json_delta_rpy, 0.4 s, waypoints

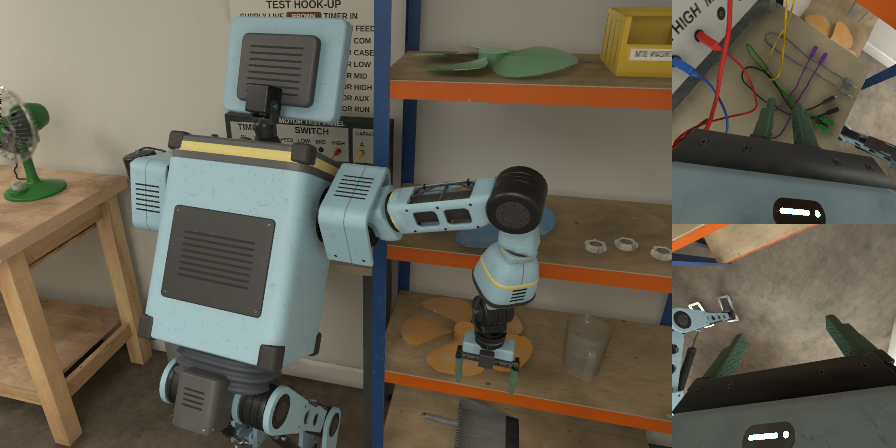R 103 -545 713, 0 -1 -100, 0 -100 1, 110. L 469 121 953, 30 -59 -75, -89 -45 0, 24. Base. Camera -915 -597 1611, 83 34 -44, 37 -93 -3

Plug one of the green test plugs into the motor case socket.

{"right": {"position": {"x": 0.2, "y": -0.1, "z": 0.3}}, "left": {"position": {"x": -34.5, "y": -16.5, "z": -19.2}, "rotation": {"roll": -0.5, "pitch": 0.1, "yaw": -37.5}}}
